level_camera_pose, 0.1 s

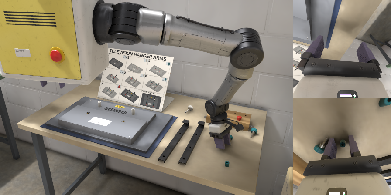R 320 708 959, 21 96 -20, -69 0 -73, 34. L -492 572 1302, 0 100 0, -97 0 24, 94. Base. Camera 1531, -1 45 89, 100 1 0
R580677490521596480431500427034 L377643575500600500403500524094 B500500500

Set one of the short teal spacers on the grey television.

R580677490521596480431500427000
